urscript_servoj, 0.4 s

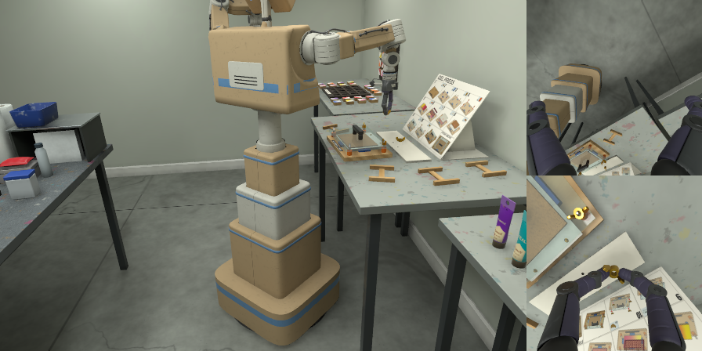R joints 98 25 -114 67 -73 14 125, 484 -295 944, 1 0 -100, 99 13 1, 12, tips 0 -15 145, 0 13 146. L joints 143 43 -140 90 -81 35 -47, 391 429 1130, 0 0 -100, 98 18 0, 126, tips 0 101 127, 0 -103 129. Torso joints 556. Base. Camera -1158 -1090 1412, 65 65 -40, 68 -73 -6
servoj([1.7169, 0.4382, -1.9815, 1.1609, -1.2824, 0.2439, 2.1742]) # right
rq_move(232) # right
set_thumb([0.000, -0.015, 0.145]) # right
set_index([0.000, 0.013, 0.146]) # right
servoj([2.4907, 0.7555, -2.4461, 1.5660, -1.4194, 0.6122, -0.8133]) # left
rq_move(0) # left
set_thumb([0.000, 0.101, 0.127]) # left
set_index([0.000, -0.103, 0.129]) # left
set_torso([0.556])
set_base([0.000, 0.000, 0.0000])

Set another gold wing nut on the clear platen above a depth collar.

servoj([1.7577, 0.4573, -1.9851, 1.3208, -1.2795, 0.2316, 1.9865]) # right
rq_move(255) # right
set_thumb([0.000, -0.004, 0.141]) # right
set_index([0.000, -0.001, 0.139]) # right
servoj([2.4886, 0.7575, -2.4453, 1.5687, -1.4165, 0.6088, -0.8109]) # left
set_thumb([0.000, 0.102, 0.126]) # left
set_base([0.000, 0.000, 0.0004])
